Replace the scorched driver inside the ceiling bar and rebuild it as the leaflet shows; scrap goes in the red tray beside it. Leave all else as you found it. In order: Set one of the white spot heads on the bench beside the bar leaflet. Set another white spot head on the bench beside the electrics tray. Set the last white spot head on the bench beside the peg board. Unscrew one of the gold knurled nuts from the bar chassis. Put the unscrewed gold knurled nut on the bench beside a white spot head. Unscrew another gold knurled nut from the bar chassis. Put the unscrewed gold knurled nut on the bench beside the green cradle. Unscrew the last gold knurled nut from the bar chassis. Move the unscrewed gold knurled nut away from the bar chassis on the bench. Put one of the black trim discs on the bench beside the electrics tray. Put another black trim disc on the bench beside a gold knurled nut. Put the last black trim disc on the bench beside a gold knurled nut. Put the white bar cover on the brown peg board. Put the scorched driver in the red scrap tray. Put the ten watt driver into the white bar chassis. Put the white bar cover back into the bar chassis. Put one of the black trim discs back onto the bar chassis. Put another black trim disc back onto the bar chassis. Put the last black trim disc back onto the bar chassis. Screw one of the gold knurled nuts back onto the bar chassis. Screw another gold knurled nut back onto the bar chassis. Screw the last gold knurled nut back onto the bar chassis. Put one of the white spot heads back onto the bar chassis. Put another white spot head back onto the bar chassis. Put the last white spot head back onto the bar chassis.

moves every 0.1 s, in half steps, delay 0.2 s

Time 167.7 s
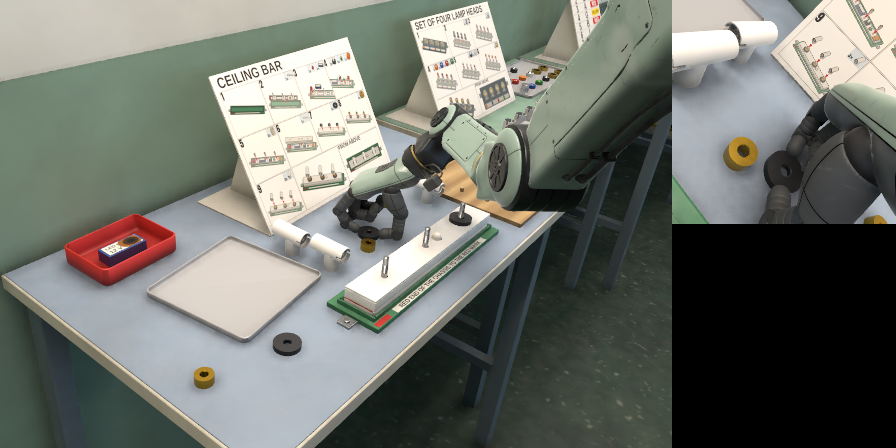C531 R521659509500600500405500532020t522528628i523584630m508553586r487549577e558580421

R519444478500482500500m500500496r500500497
R530442463500478500500m500500496r500501497
R542444451500476500500r500501497
R552452440497474501500t500506498m500500497r500501497
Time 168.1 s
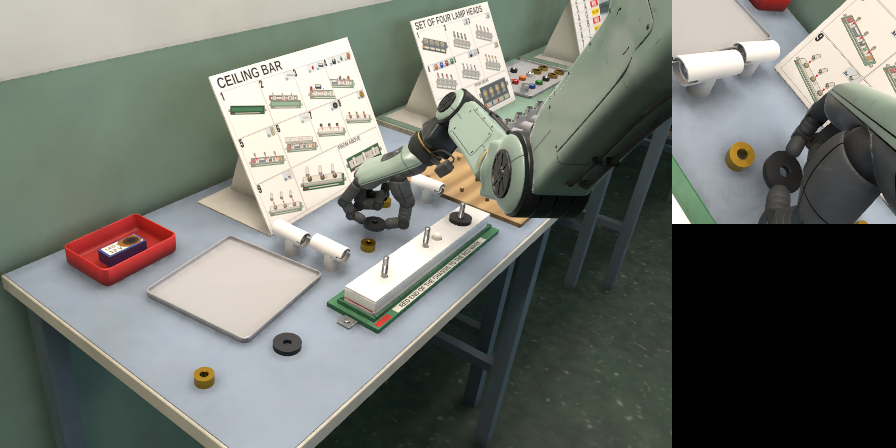C531 R523651506500600500403500523020t522529629i523583630m508553581r487549573e560582419

R556454438496472500500m500501497r500501497
R554460441496476498500
R547470447498478499500
R535486459498482499500r500501499
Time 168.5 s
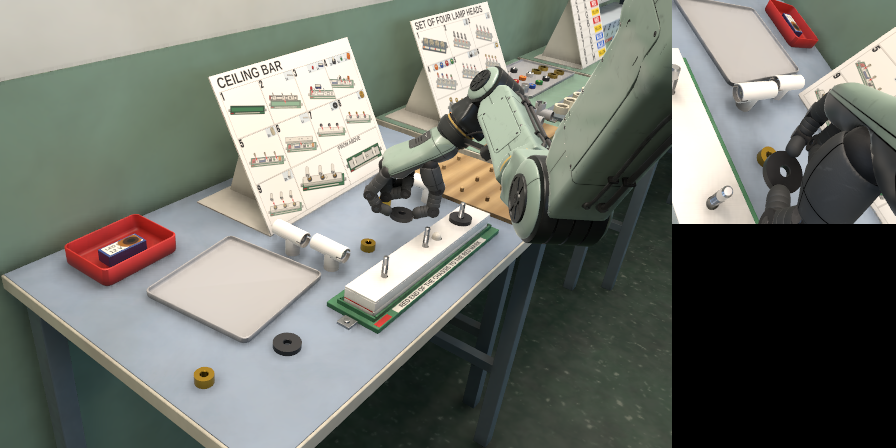C531 R532641496500600501400499507020t522529629i523583630m508553578r487550570e564586411

R521506474496488498500
R510514487496492500500
R504510497
R500502500498498499500
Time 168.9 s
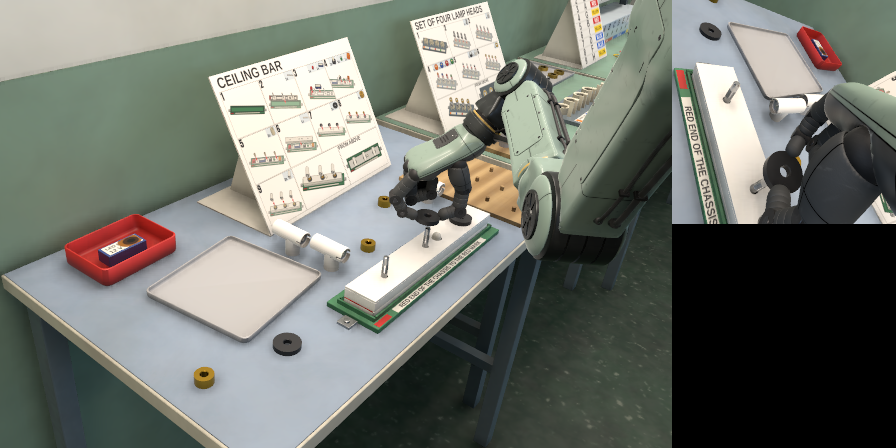C531 R541636485500600502400500492020t522529629i523583630m508554576r487551568e566589407

hold
hold
hold
R499508502
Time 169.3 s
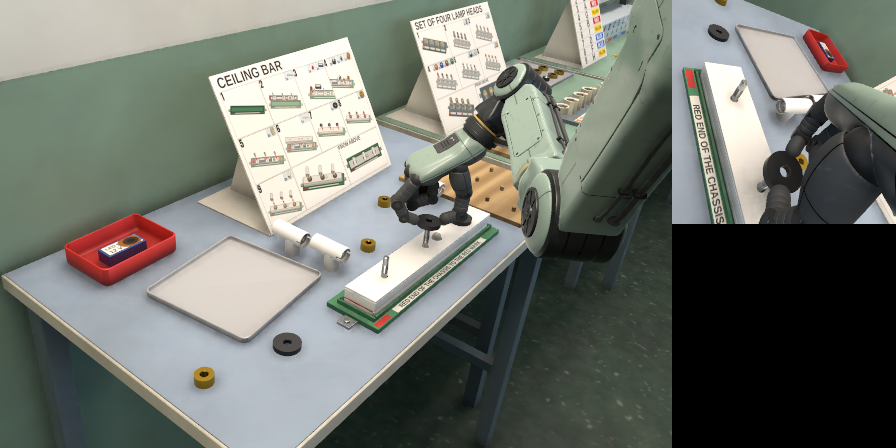C531 R542637485500600500401500489020t522529629i523583630m508554576r487551567e567588408

R498514504
R499518502
R500520500
R500528500
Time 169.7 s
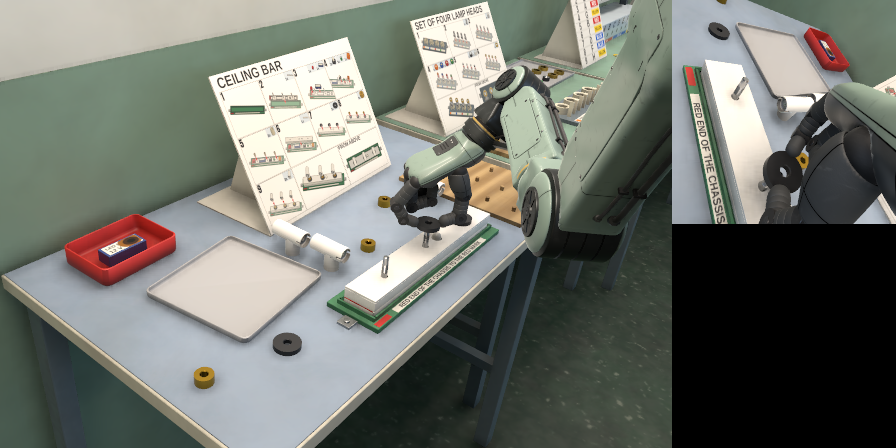C531 R542639485500600499401500489020t522529629i523583630m508554576r487551567e567588408

R500536500
R500536500
R500528500
R498514499
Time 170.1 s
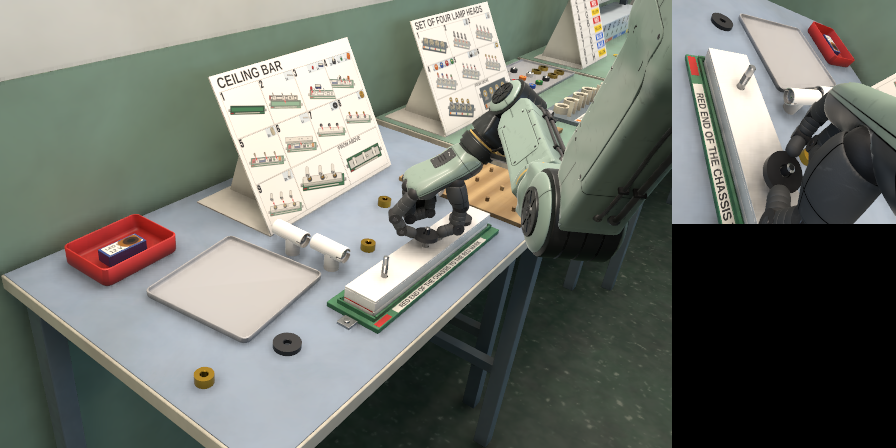C531 R542645485500600499401500489020t522529629i523583630m508554576r487551567e567588408

R498504499
hold
hold
Rt500503499i500497499
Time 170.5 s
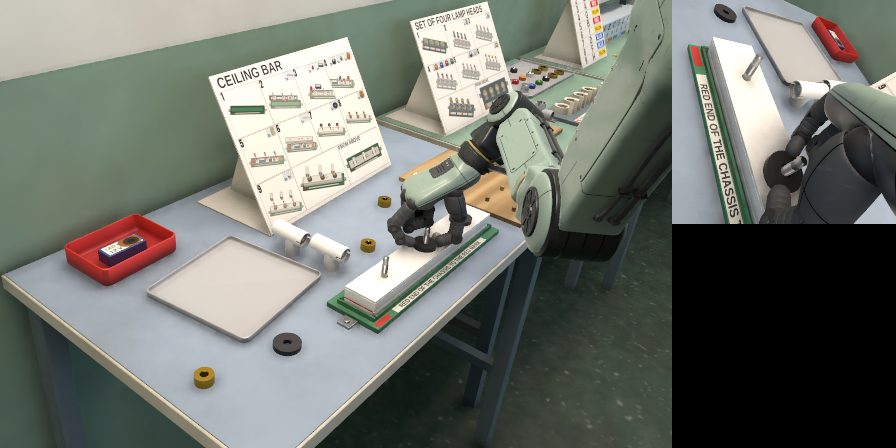C531 R542649485500600500401500489020t522529629i523583630m508554576r487551567e567588408

Rt499500500i500499500
Rt500499500i500501500
hold
Rt500498500i500501500
R500502500i500502500
Rt500494500i499506500m500500501r500500501
R500498500t500494500i499508500m500499506r500498506
R500476500t500494500i499508501m500500507r500499506
R498454499500502500500t500499500i499503501m500500507r500499506
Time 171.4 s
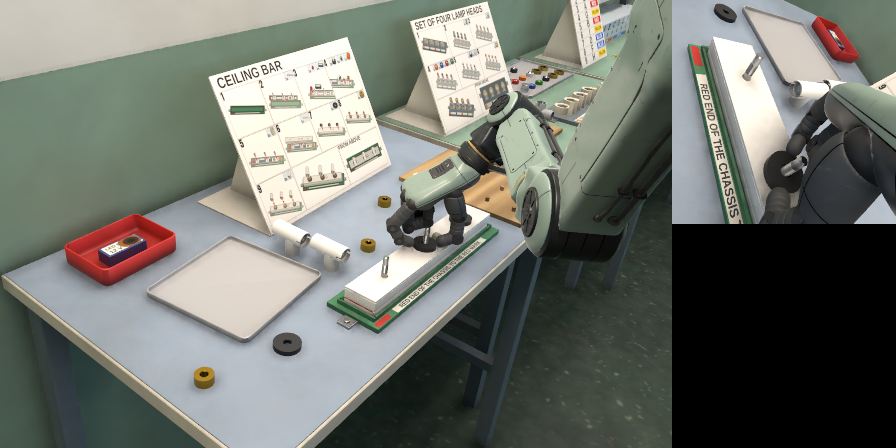C531 R542649485500600500401500489024t522526629i523585629m508554576r487551568e567588408

R495444496500512500500t500501500i500499501m500500507r500499506
R489448486500524500500m500499506r500499505
R472464469500536500500t500501500i500498500r500499504
R455482455500544500500m500500502
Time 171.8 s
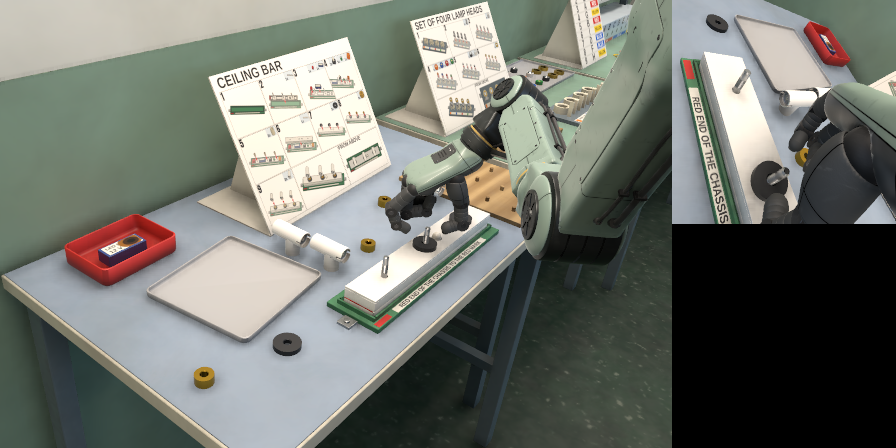C531 R542641485500600500400500493032t522521629i522592630m508553585r487550575e566589406

R442498440500552500500
R436506433500556500500r500500501
R435508432500558500500
R436508433499558502500
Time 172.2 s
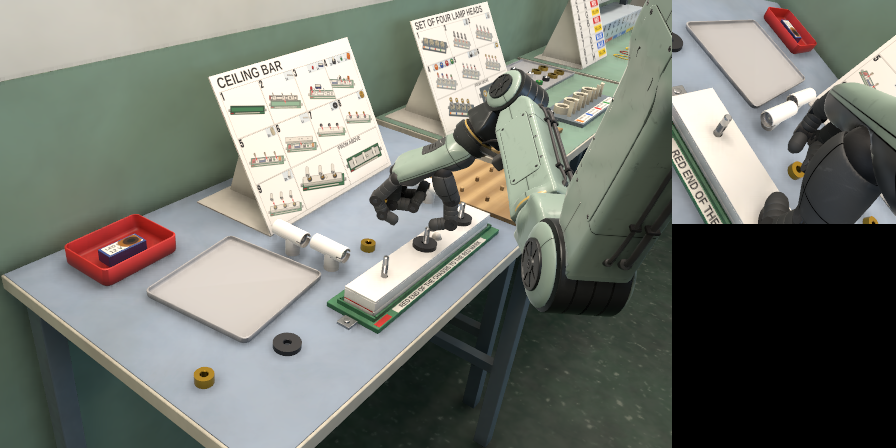C531 R533636475501600500403501526030t522522629i522590631m508552589r487549579e563596388

R443508438501552503500
R448506445502546501500
R450506450500544500500
R454506452500542500500
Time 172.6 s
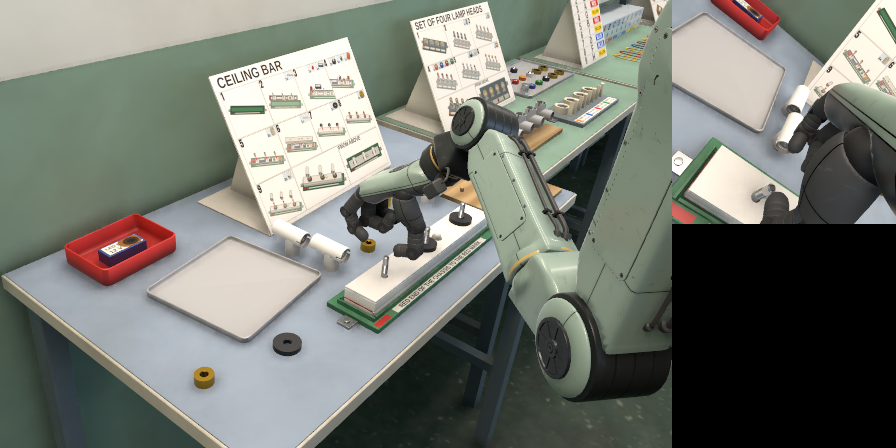C531 R519637461500600500423501564030t522522629i522590631m508553589r487549580e563600364

R458506454502540501500
R457504456501538503500
R457504456499538502500
R457506456500538500500
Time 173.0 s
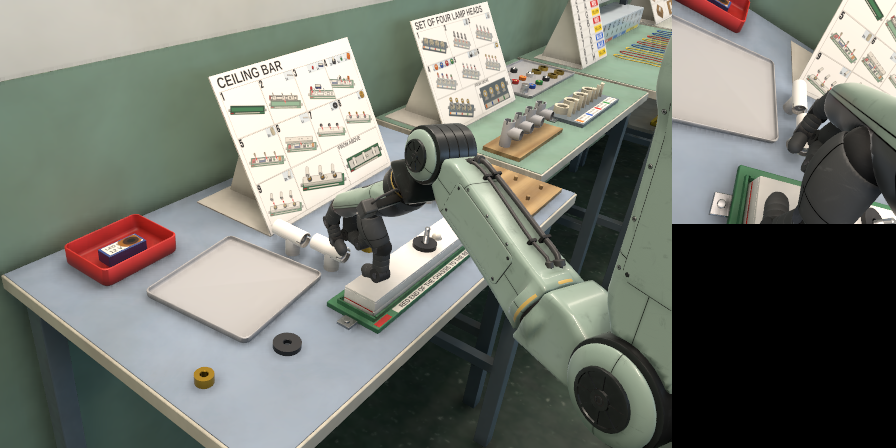C531 R509638450501600500449501586030t522522629i522590631m508553589r487549580e568600352

R456506457500538500500
R456508457499540502500
R455510455499542502500
R456514453500542500500
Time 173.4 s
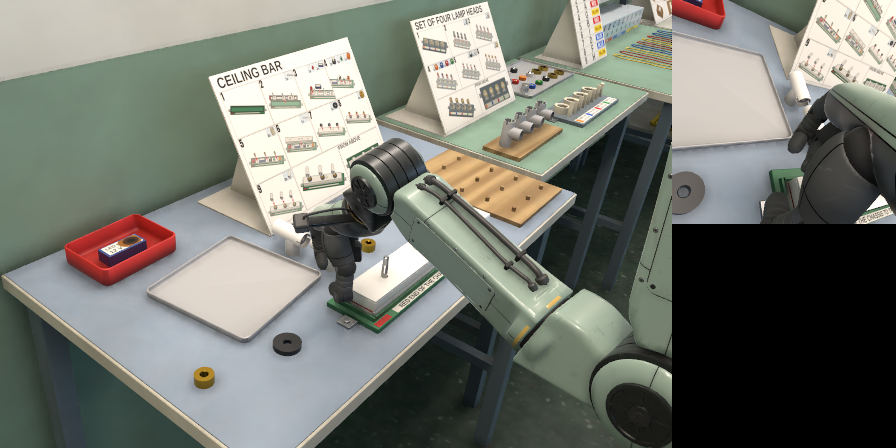C531 R501639441501600500472500596030t522522629i522590631m508553589r487549580e571599353

R459530459498544499500
R467546467497544501500
R480552482497538501500
R491548491498532499500
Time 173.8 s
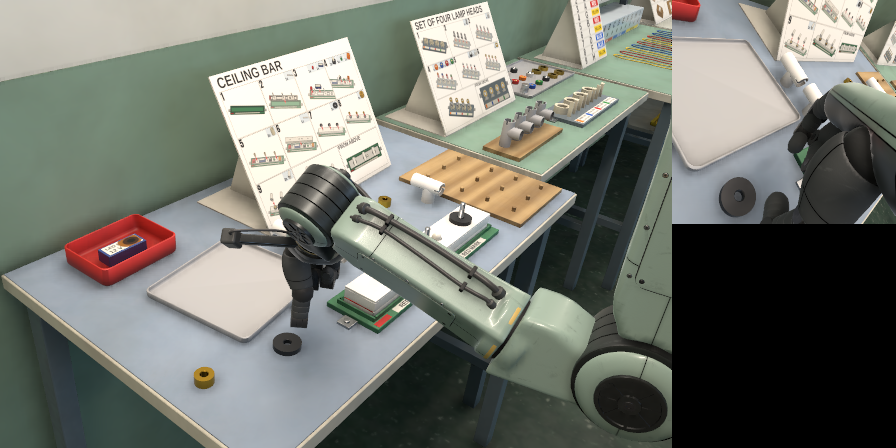C531 R490643430500600501509499600030t522522629i522590631m508553589r487549580e566600359

R497528496498520499500
R500508500
hold
hold
